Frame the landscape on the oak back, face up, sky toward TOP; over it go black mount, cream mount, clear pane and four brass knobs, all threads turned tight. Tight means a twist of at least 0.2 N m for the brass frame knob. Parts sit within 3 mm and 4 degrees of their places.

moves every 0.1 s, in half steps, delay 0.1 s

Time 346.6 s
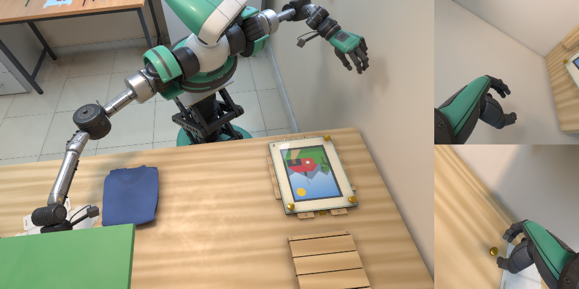C555 R392711288500600500534500406042t515518624i523576625m506576625r490540566l478539560e386666394 L612657439556575464478555580043t515482625i524424625m506424625r490459566l479461560e588668552

R500512500 L516444539495518479500
L512464526496512484500
L507484511
hold
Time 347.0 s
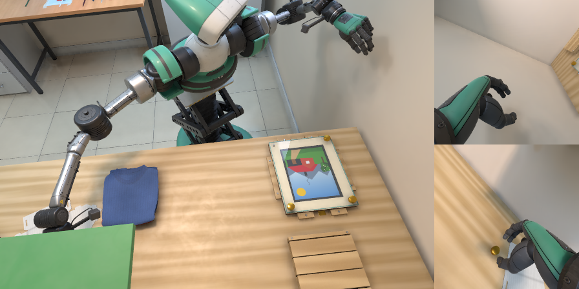C555 R392713288500600500533500406042t515518624i523576625m506576625r490540566l478539560e387666394 L615646446561564454496560580043t515482625i524424625m506424625r490459566l479461560e582675558

L500500500500500500500
hold
R500502500
R502518500
R503536497
R503544497502498500500
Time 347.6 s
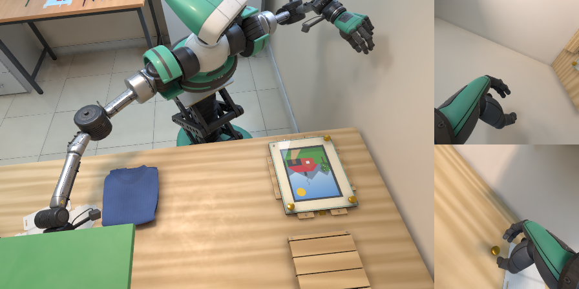C555 R393713288500600500533500406042t515518624i523576625m506576625r490540566l478539560e387667394 L615646446561564454497560580043t515482625i524424625m506424625r490459566l479461560e582675559

R502542500
R502536500500500500500
R500528500
R500522502
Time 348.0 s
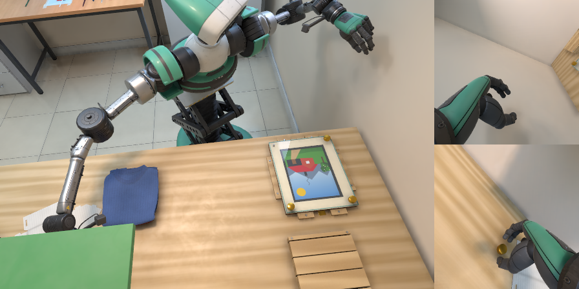C555 R393723288500600500534500406042t515518624i523576625m506576625r490540566l478539560e388669392 L615646445561564454497560580043t515482625i524424625m506424625r490459566l479461560e582675559

R500518500
R498510500
hold
hold
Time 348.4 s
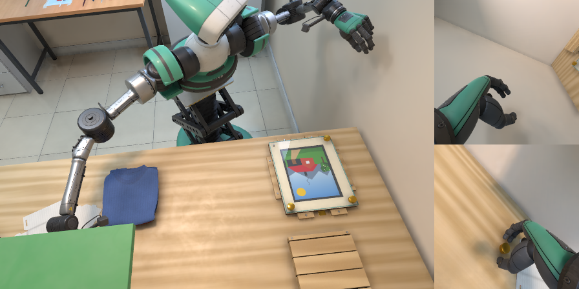C555 R393726288500600500534500406042t515518624i523576625m506576625r490540566l478539560e389669392 L615646446561564454497560580043t515482625i524424625m506424625r490459566l479461560e582675559

Rt500499500
R500508500t500503500i500498500m500498500
R500502502t500505500i500496500m500495500
R499496504
Ri500496500m500495500
R500496502t500504500i500496500m500495500
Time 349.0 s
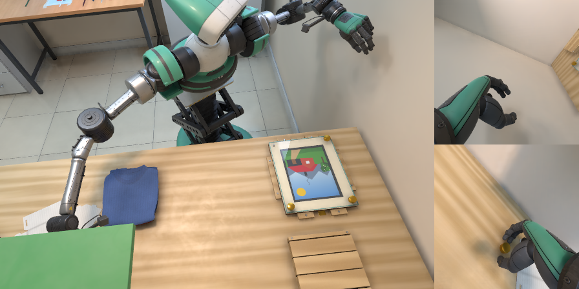C555 R393725288500600500534500406036t515522624i523572625m506572625r490540566l478539560e388669393 L615646445561564454497560580043t515482625i524424625m506424625r490459566l479461560e582675559

Ri500496500
Rt500503500i500496500m500495500
Rt500504500i500496500m500495500
Rt500504500i500496500m500495500
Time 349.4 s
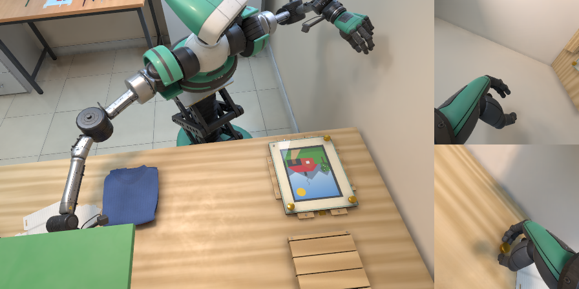C555 R393725288500600500534500406027t515525624i523568625m506567625r490540566l478539560e387669393 L615646446561564454497560580043t515482625i524424625m506424625r490459566l479461560e582675559

R500498500t500504500i500496500m500495500
Rt500499500i500496500m500501500
Ri500496500m500501500
R500498500i500495500
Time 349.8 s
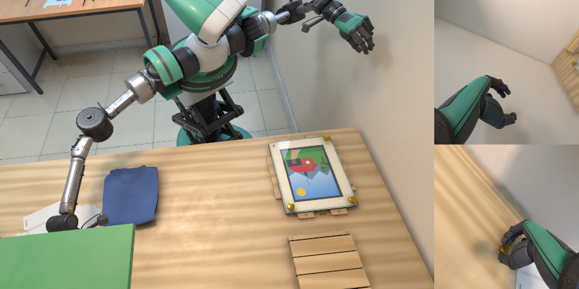C555 R393725288500600500534500406022t515527625i523563625m506564626r490540566l478539560e387669393 L615646445561564454497560580043t515482625i524424625m506424625r490459566l479461560e582675559

R500492500t500506499i500499500m500497499
R500482500t501514497i500498499m500494498r500500498l501500498
R500466502t501512497i499498498r500500497
R503454503500496502500i499496498m500494498l501501497
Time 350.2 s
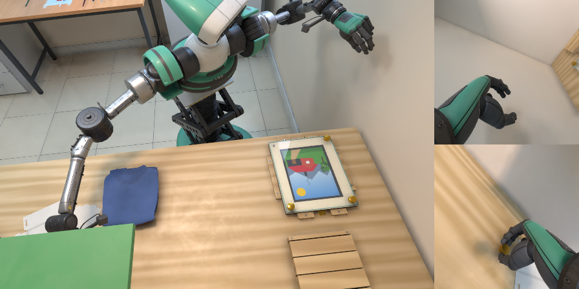C555 R393723288500600500534500406020t515528624i524561625m507564625r490540566l478539559e387669393 L615646445561564454497560580043t515482625i524424625m506424625r490459566l479461560e582675559

R513450509498486507500t500511497i499494498m499492497r500500497
R525456519497476511500t500513497m499491497r500500497l501500498
R538466530494462516500t501515496i499493498l500500498
R549474540493450520500t501517495i499493498m500490496r500500497l500500498
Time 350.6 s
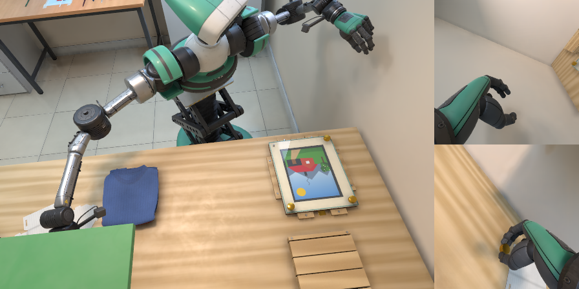C555 R396714290496600498543501409018t515529624i523561625m506563625r490540562l479540556e385666395 L615646445561564454497560580043t515482625i524424625m506424625r490459566l479461560e582675559

R557480546492442525500t502519494i499492498m500489496l500500498
R559482547492440525500t502520493i499491497m500489495r500501497l500501498
R557482548492440525500r500501497l500501498
R557482548492438525500l500501498
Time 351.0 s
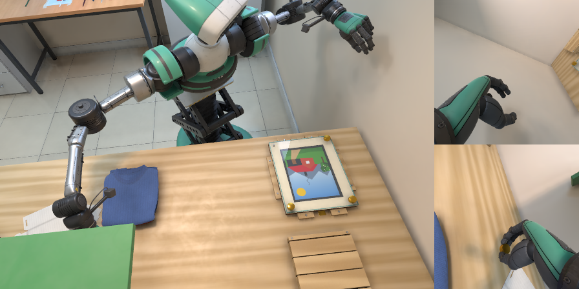C555 R407709298481597488574506433017t515530624i524560625m507563625r490540559l479540554e381665400 L615646446561564454497560580043t515482625i524424625m506424625r490459566l479461560e582675559

R557482548490438525500
R557482548492440525500r500501499l500501499
R555484548492440525500
R557484548492440525500
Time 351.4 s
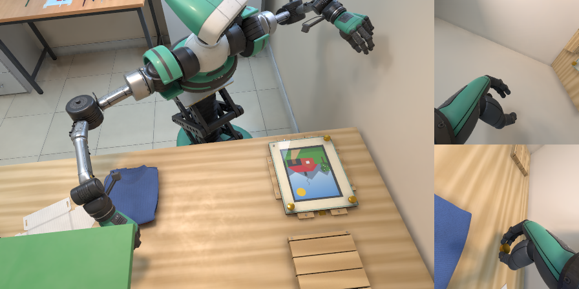C555 R418705308472591470593519469016t516530624i524560625m507563625r490541557l478542552e378663403 L615646445561564454497560580043t515482625i524424625m506424625r490459566l479461560e582675559

R555482548492440527500i498492497r499501499
R555482548492440527500
R555482548492440525500
R553484547492440525500
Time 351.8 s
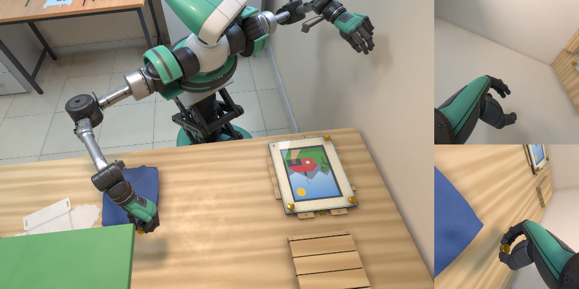C555 R430701317472583452592537509016t516530624i524560625m507563625r490542556l478542551e378663403 L615646445561564454497560580043t515482625i524424625m506424625r490459566l479461560e582675559

R553482547492440525500
R553482547492440525500
R550482545490440525500
R550482545490440525500
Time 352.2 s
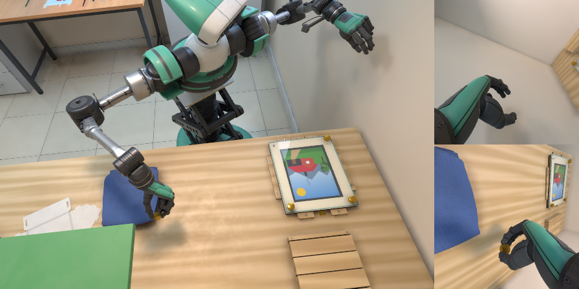C555 R442697326482575436572555543017t516530624i523560625m507563625r489542556l478542551e380663401 L615646445561564454497560580043t515482625i524424625m506424625r490459566l479461560e582675559

R550482545492440527500
R552482545492442527500
R552482545492442525500e523496476 Le502500500
R550482545490440525500
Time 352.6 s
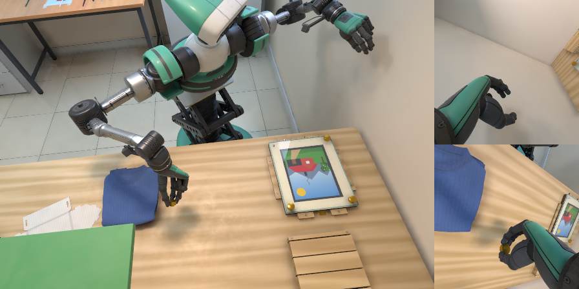C555 R454694335498568427535569563016t516530624i523560625m507563625r489542556l478542551e383664397 L615646446561564454497560580043t515482625i524424625m506424625r490459566l479461560e582675559

R550480543490440525500
R550486543492440527500
R551490541492440527500
R551498541492440527500e533492473
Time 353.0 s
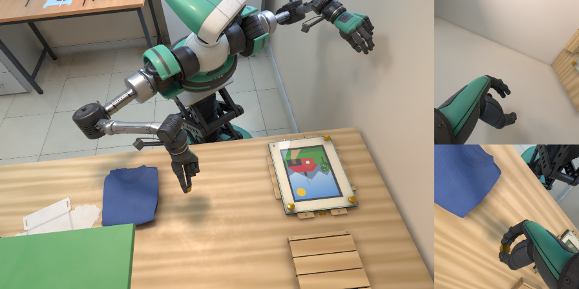C555 R465690344519564426493576564016t516530624i523560625m507563625r489542556l478542551e389663392 L615646446561564454497560580043t515482625i524424625m506424625r490459566l479461560e582675559

R549504541492442525500
R550506543492442525500
R552512543492440527500
R551512541492440527500
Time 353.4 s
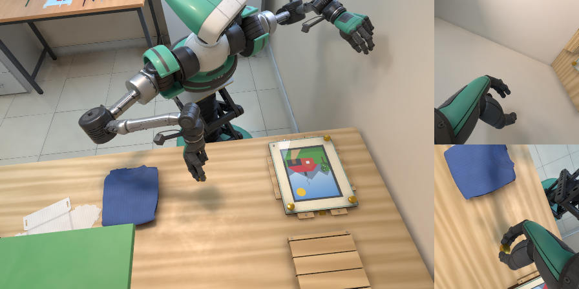C555 R477690353537566434453574548016t516530624i523560625m507563625r489542556l478542551e396662386 L615646446561564454497560580043t515482625i524424625m506424625r490459566l479461560e582675558

R551512539492440527500
R553510541492440525500
R553510541492440525500
R553510541492440527500t501519494m499488494r500501500e555480480
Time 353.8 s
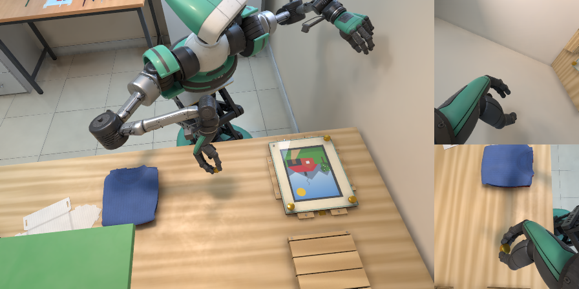C555 R489693362549571450425564516016t516530624i523560625m507563625r489542556l478542551e406663381 L615646445561564454497560580043t515482625i524424625m506424625r490459566l479461560e582675558

R555508540490440527500e551464483
R555508540490440525500e553456489
R553508541492440525500e552454493
R553510541492442527500e555452497 Le499496504
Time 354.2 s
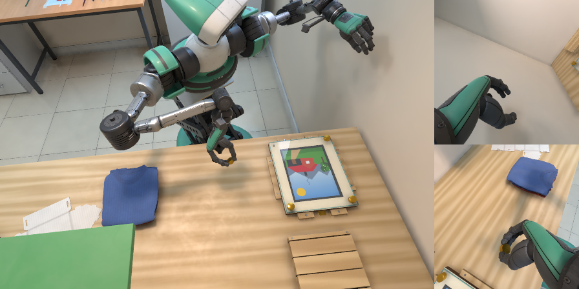C555 R501696371553578468415548476016t515530624i523560625m506562625r490543556l478542551e418657377 L615646445561564454497560580043t515482625i524424625m506424625r490459566l479461560e582675558

R555510538492442527500e559458498
R557508540492440525500e562466501
R557508540492440525500
R553508539492444525500
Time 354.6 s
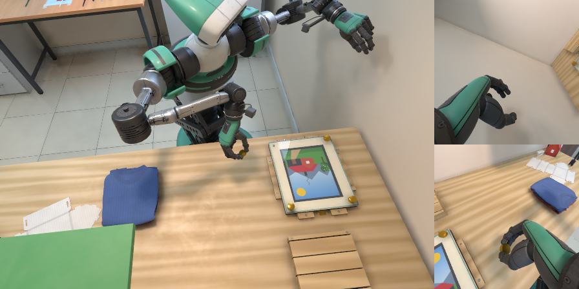C555 R512698379547587485426529439016t515530624i523560624m506562625r490543556l478542551e430648376 L615646445561564454497560580043t515482625i524424625m506424625r490459566l479461560e582675559

R533506525496464516500
hold
L498498500
hold
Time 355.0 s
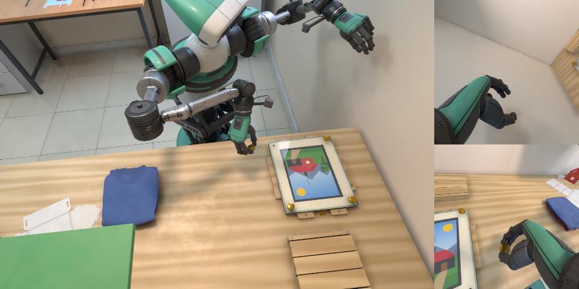C555 R520700385539592494443519420016t515530624i523560624m506562625r490543556l478542551e439646376 L615646446561564454497560580043t515482625i524424625m506424625r490459566l479461560e582675559

R503498503498496500500
R525502517497476511500
R547508534493454520500
R558510542492442525500i499493498m499489496
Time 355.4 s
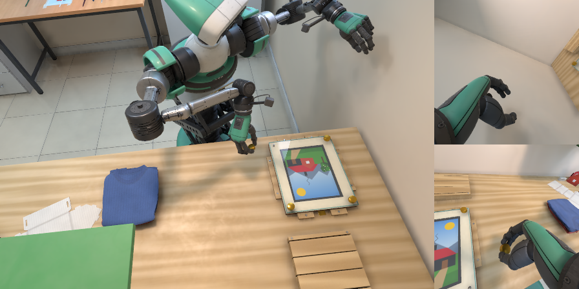C555 R521700386537593495448516416016t515530624i523560624m506562625r490543556l478542551e441646377 L615646445561564454497560580043t515482625i524424625m506424625r490459566l479461560e582675559

R560510543492440527500
R558510543492440527500
R558512543492440525500
R553514541491444523500
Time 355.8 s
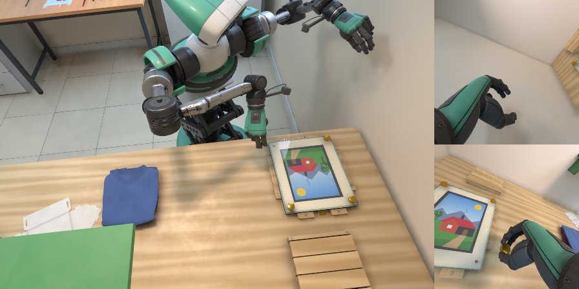C555 R533703395518598502485505401016t515530624i524560625m506563625r490543556l478542551e454644379 L615646446561564454497560580043t515482625i524424625m506424625r490459566l479461560e582675559

R548520538493450522500
R535530526496462516500
R523538517498476509500
R508534508499488502500
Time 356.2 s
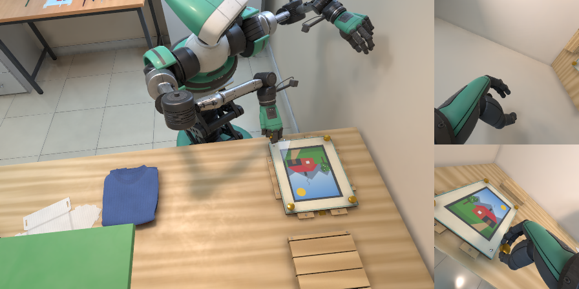C555 R543707402502600501521500402016t515530624i524560625m505563625r490543556l478542551e465644383 L615646446561564454497560580043t515482625i524424625m506424625r490459566l479461560e582675559

R501524504
R498512500
hold
R500500500
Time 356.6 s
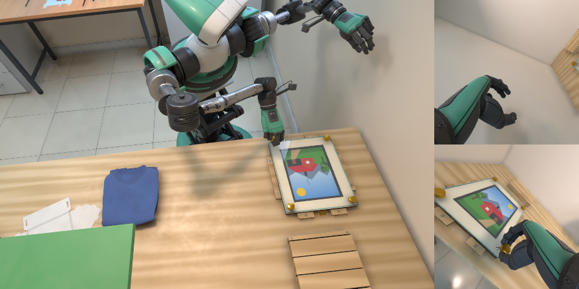C555 R544713403500600500526500404016t515530624i524560625m505563625r490543556l478542551e467646383 L615646445561564454497560580043t515482625i524424625m506424625r490459566l479461560e582675559

Rt500519494m500488495
R500502498
R507510494500502502500
R512518491
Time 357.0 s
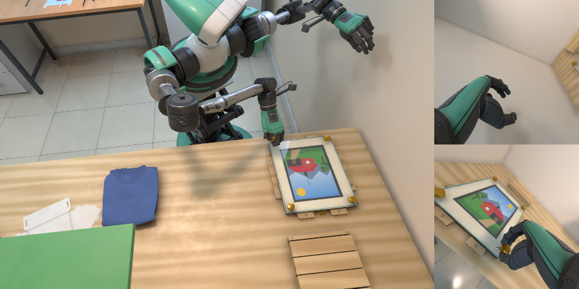C555 R544714403500600500526500403016t515530624i524560625m506563625r490543556l478542551e467646383 L615646446561564454497560580043t515482625i524424625m506424625r490459566l479461560e582675559

R511522493
R507518494
R503516497
R500512500
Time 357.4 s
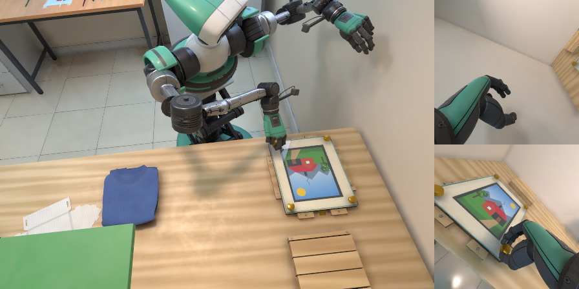C555 R546718402500600500525500403016t515530624i523560625m506563625r490543556l478542551e469649383 L615646446561564454497560580043t515482625i524424625m506424625r490459566l479461560e582675559

R498510500
hold
hold
hold
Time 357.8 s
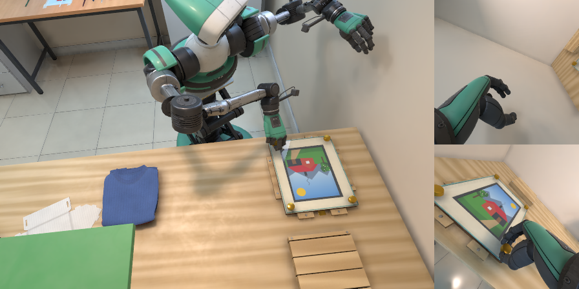C555 R547718402500600500525500403016t515530624i523559625m506562625r490543556l478542551e469649383 L615646446561564454497560580043t515482625i524424625m506424625r490459566l479461560e582675559

R495506503
R493504506
R494506508e500494502
R494506508
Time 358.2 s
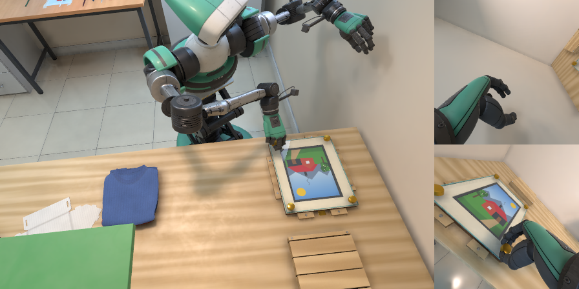C555 R546719402500600500525500403016t515530624i523559625m506563625r490543556l478542551e469649383 L615646446561564454497560580043t515482625i524424625m506424625r490459566l479461560e582675559

R499500504
R501500504
R502498501
R502498500
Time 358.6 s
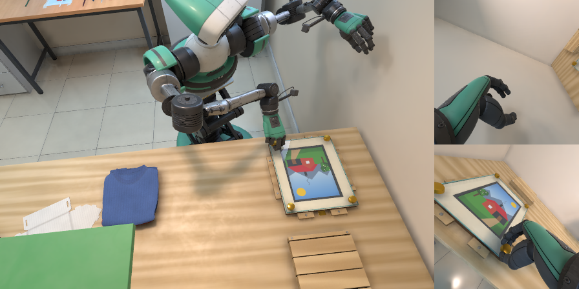C555 R546719402500600500525500403016t515530624i523559625m506563625r490543556l478542551e470648384 L615646445561564454497560580043t515482625i524424625m506424625r490459566l479461560e582675559

R500498498
R497498497
R495498497
R494500499
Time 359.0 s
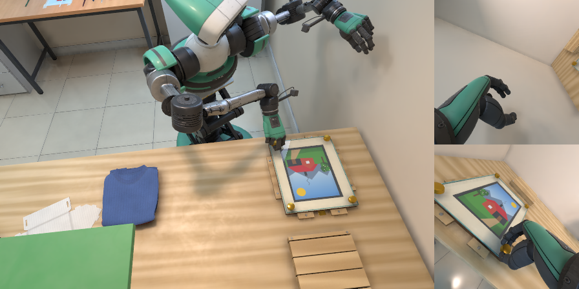C555 R546719402500600500525500403016t515530624i523559624m506562625r490543556l478542551e469648384 L615646446561564454497560580043t515482625i524424625m506424625r490459566l479461560e582675559

R496502501
R499506502
hold
hold
hold
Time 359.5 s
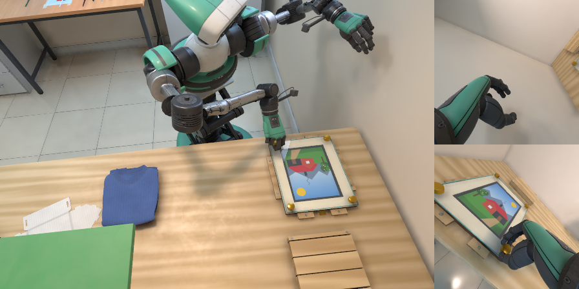C555 R546719402500600500525500403016t515530624i523559624m506562625r490543556l478542551e469649384 L615646446561564454497560580043t515482625i524424625m506424625r490459566l479461560e582675559

R500504498500546500500
R499502496500594500500
R499502496500616502500e573516546
R499502496500616502500e566504550
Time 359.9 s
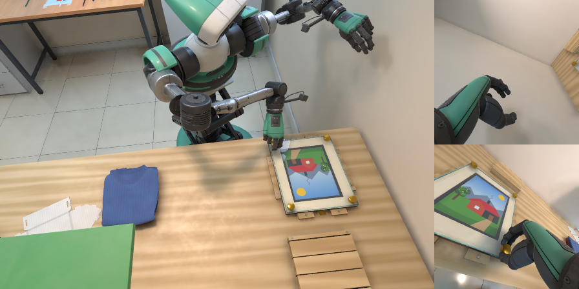C555 R546719402500600500483500401016t515530624i523558624m506562625r490543556l478542551e476651387 L615646446561564454497560580043t515482625i524424625m506424625r490459566l479461560e582675559

R498500499498616500500e555530540
R498500500498616500500e541538531
R496502501500616500500e534522529
R496500501500616500500e525506525
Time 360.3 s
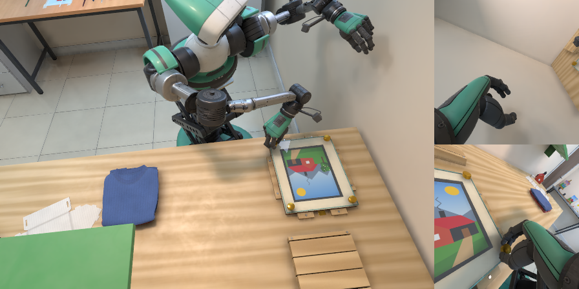C555 R545720401500600500416500446015t514530624i523558624m506562625r490543556l478542551e487655395 L615646445561564454497560580043t515482625i524424625m506424625r490459566l479461560e582675559

R499500502500616498500
R499500504500616498500
R499500502500616500500e482540478
R499500502502616500500
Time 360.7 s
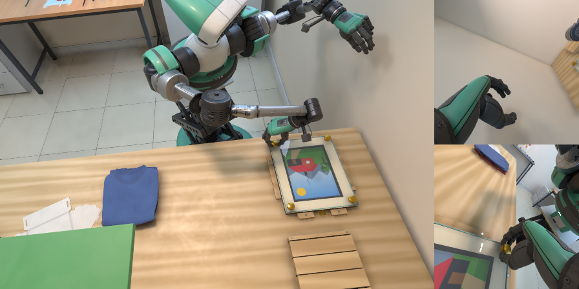C555 R545720401500600499401500517016t514530624i523559624m506562625r490543556l478542551e490659397 L615646446561564454497560580043t515482625i524424625m506424625r490459566l479461560e582675559

R499500502500616498500e449514451
R499500502500616498500
R500500502500616498500
R502502501500616498500
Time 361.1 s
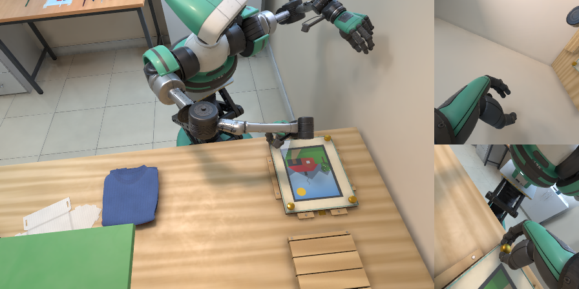C555 R544720402499600500456500590016t514530624i523559624m506563625r490543556l478542551e480663388 L615646446561564454497560580043t515482625i524424625m506424625r490459566l479461560e582675559

R502502501500616498500e403486448
R502500501500616498500
R504502499498616499500
R503502497498614499500
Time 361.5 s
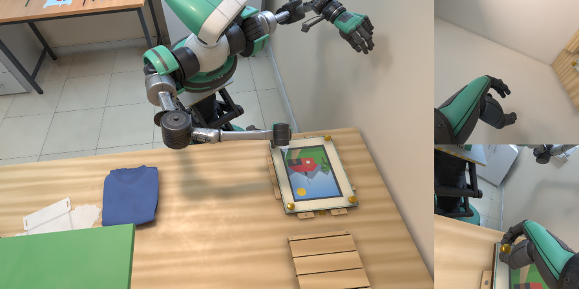C555 R544720403499600500538500593016t515530624i524559625m506562625r490543556l478542551e460661378 L615646446561564454497560580043t515482625i524424625m506424625r490459566l479461560e582675559

R503500497498604499500
R503500497498594499500e466400514
R501500496500574498500e493386531
R501500494500538498500t501520493i499495498m500489495
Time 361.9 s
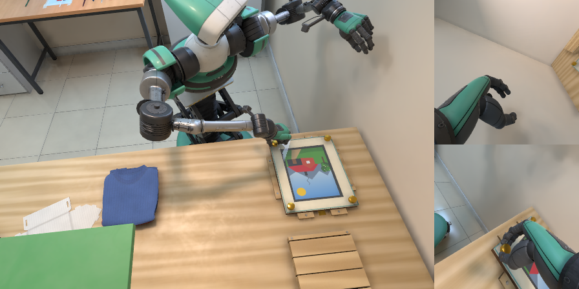C555 R545720403499600501590500544016t515530624i524559625m506562625r490543556l478542551e447648377 L615646446561564454497560580043t515482625i524424625m506424625r490459566l479461560e582675559

R499500494498510499500
hold
hold
Rt500511497i499497499m499493497
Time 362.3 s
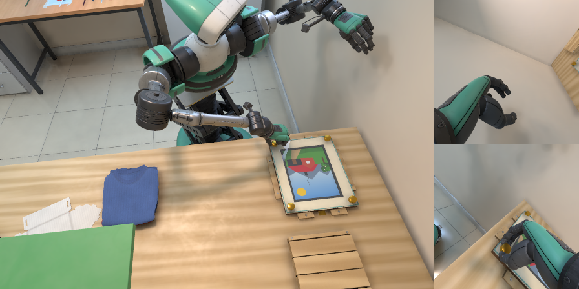C555 R545720403500600502594499535016t516530624i524560624m507562625r490543556l478542551e447639380 L615646446561564454497560580043t515482625i524424625m506424625r490459566l479461560e582674559

R501500496496492501500t500501500i500499500m500499500
R501498496496460501500t500499500i500501500m500501500
R501496494498428500500t499499500i500501500m500501500
R501496494500404500500t498499500i500502500m500502500
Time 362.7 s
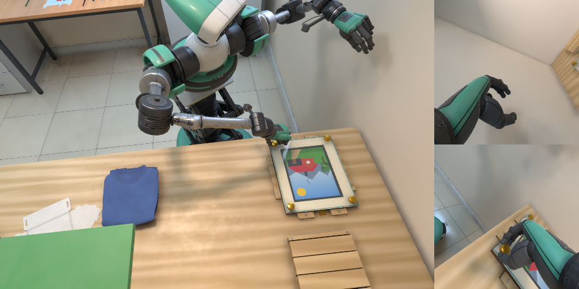C555 R545719403499600500586501551020t517528625i524561625m507563625r490543556l478542551e447643378 L615646446561564454497560580043t515482625i524424625m506424625r490459566l479461560e582674559

R501494498500390498500t499498500i500501500m500503500
R500496502500382498500t499496500i499501499m500504500
R500498502500382500500m500503500
R500498502500382500500t500499500
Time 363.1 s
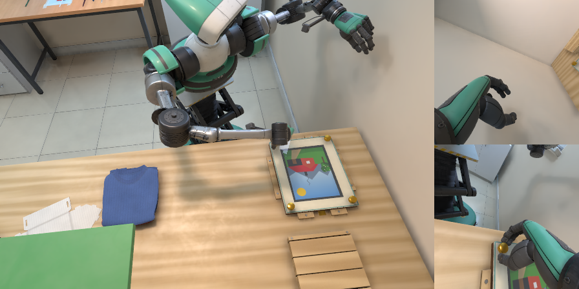C555 R546719402500600500526500597026t516525625i524565625m506567625r490543556l478542551e459658378 L615646446561564454497560580043t515482625i524424625m506424625r490459566l479461560e582674559

R500498502500382500500
R500500502500382500500
R500500502498382500500
R498500500498382500500e567502556
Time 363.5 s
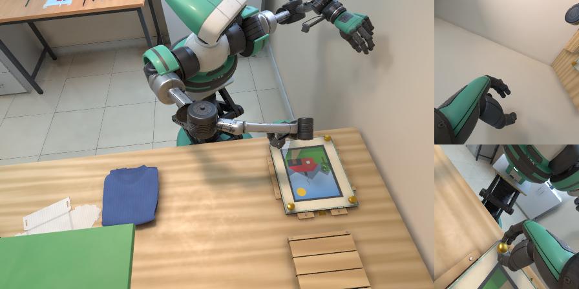C555 R546719402501600501446499584027t516525625i523566625m506568625r490543556l478542551e479662388 L615646446561564454497560580043t515482625i524424625m506424625r490459566l479461560e582674559

R498498500498382500500e551484549
R500500498496382501500e535464541
R500496498496382501500
R498500499498382500500i500498500
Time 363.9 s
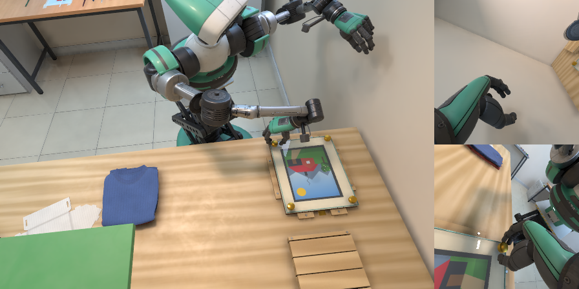C555 R546719403500600501401500515028t516525625i524567625m506568625r490543556l478542551e490658397 L615646445561564454497560580043t515482625i524424625m506424625r490459566l479461560e582675559

R498500499498382500500i500497500e486486487
R498500499498382500500i500497499e472504470
R500498498498382500500i500497499e464478470
R500498498500384500500e459442477
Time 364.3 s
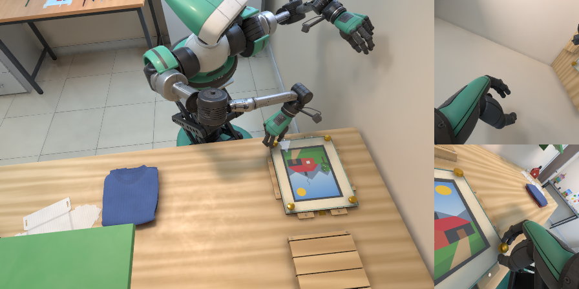C555 R545719402500600501423500436027t516525625i524565625m506568625r490543556l478542551e488655395 L615646445561564454497560580043t515482625i524424625m506424625r490459566l479461560e582675559

R498500499500386500500
R496504499500386500500
R496504499500384500500e425486453
R496502499500414500500
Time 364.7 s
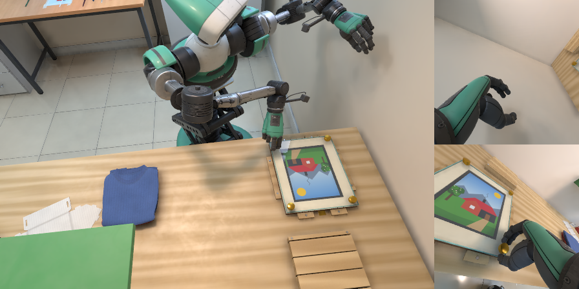C555 R545719402500600500497500400026t516525625i524564624m506568625r490543556l478542551e477645389 L615646446561564454497560580043t515482625i524424625m506424625r490459566l479461560e582675559

R498500500500460500500
R500500502500490500500
Ri500499500
Rt499501500i500503501r500499502l500499502
